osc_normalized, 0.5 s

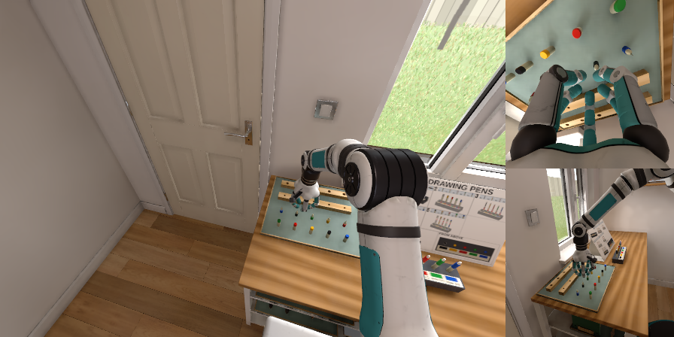R 637 167 96, 0 -1 -100, 99 15 0, 28, tips 0 -22 146, 21 -7 147, 13 18 147, -13 18 146, -21 -6 146. Base. Camera 23 212 845, 70 21 -68, 28 -96 0

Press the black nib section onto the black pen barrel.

[0.016, 0.090, -0.115, 0.000, 0.000, 0.000, 0.64, 0.000, 0.000, 0.000, 0.000, 0.000, 0.000, 0.000, 0.000, 0.000, 0.000, 0.000, 0.000, 0.000, 0.000, 0.000, 0.000, 0.000, 0.000]
